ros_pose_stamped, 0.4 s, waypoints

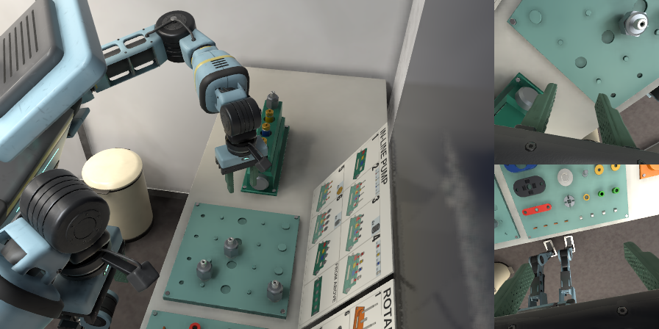R 423 -280 377, 0 0 -100, 0 -100 0, 110. L 517 226 127, -1 2 -100, -85 -53 -1, 48. Base. Camera 675 -589 982, -13 71 -69, 99 17 -1
right_pose: {position: {x: 0.4230, y: -0.2801, z: 0.3771}, orientation: {x: 1.000, y: -0.001, z: 0.000, w: 0.002}}
right_gripper: {position: 0.1100}
left_pose: {position: {x: 0.5168, y: 0.2258, z: 0.1269}, orientation: {x: -0.874, y: 0.486, z: 0.010, w: 0.009}}
left_gripper: {position: 0.0478}
base: {forward: 0.0000, left: 0.0000, turn_left: 0.000}

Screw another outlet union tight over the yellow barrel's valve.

right_pose: {position: {x: 0.4224, y: -0.2801, z: 0.3778}, orientation: {x: 1.000, y: -0.001, z: 0.000, w: -0.001}}
left_pose: {position: {x: 0.5106, y: 0.1398, z: 0.0968}, orientation: {x: -0.961, y: 0.277, z: 0.006, w: 0.008}}
base: {forward: -0.0001, left: -0.0005, turn_left: 0.000}
